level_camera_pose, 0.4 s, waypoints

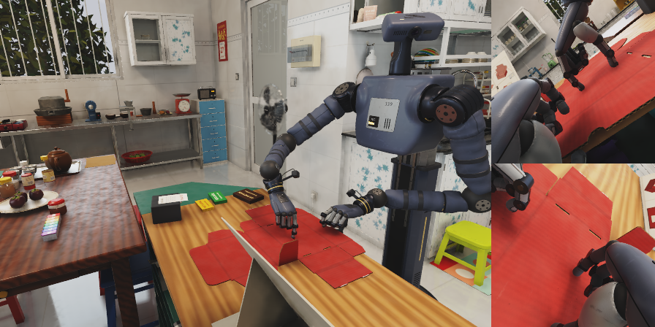R 131 542 960, -1 100 0, 40 0 -92, 43, tips 15 8 125, 15 88 125, 6 44 73, -10 41 64, -22 39 58. L 279 557 967, -55 80 -23, 75 59 30, 29, tips 16 -16 107, 16 -78 108, 6 -44 74, -10 -40 66, -21 -39 60. Base. Camera 1299, -1 29 96, 100 3 0
R533635490499600500540500408043t500500500i500500500m500500500r500500500l500500500 L570639492445580477575559530029t500500500i500500500m500500500r500500500l500500500 B500500500

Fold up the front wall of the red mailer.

R532640491499600502540502408051t500494500i501504500 L565627487445580477574560530028t501500500i500501500m500500499r500501499 B500500499
